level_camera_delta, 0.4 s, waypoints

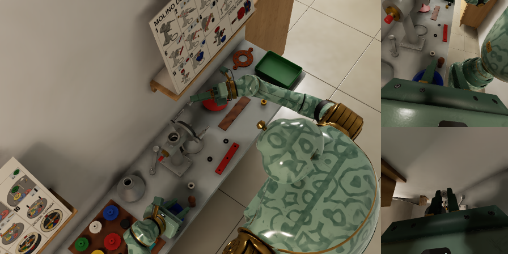R -80 1380 855, -98 5 -20, -2 93 36, 14. L -126 1381 455, 49 61 62, 79 0 -62, 39. Base. Camera 2315, -6 88 47, 100 7 0

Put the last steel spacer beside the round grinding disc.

R504488495473500512486 L500500500
